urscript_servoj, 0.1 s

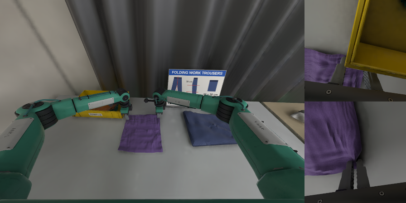R joints 76 17 -93 74 -101 79 -32, 656 -47 14, 0 0 -100, 100 2 0, 7. L joints 76 34 -94 84 80 -77 -39, 648 187 15, 0 -1 -100, 100 0 0, 31. Torso joints 630. Base. Head 0 42. Camera 139 1 628, 74 0 -67, 0 -100 0
servoj([1.3301, 0.2941, -1.6315, 1.2923, -1.7592, 1.3847, -0.5644]) # right
rq_move(239) # right
servoj([1.3327, 0.5908, -1.6351, 1.4604, 1.3944, -1.3508, -0.6744]) # left
rq_move(182) # left
set_torso([0.630])
set_base([0.000, 0.000, 0.0000])
set_head([-0.0012, 0.7330])

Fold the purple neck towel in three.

servoj([1.3256, 0.2918, -1.6343, 1.2855, -1.7608, 1.3814, -0.5687]) # right
rq_move(245) # right
servoj([1.3256, 0.5865, -1.6364, 1.4526, 1.3907, -1.3450, -0.6769]) # left
set_base([0.000, 0.000, -0.0001])
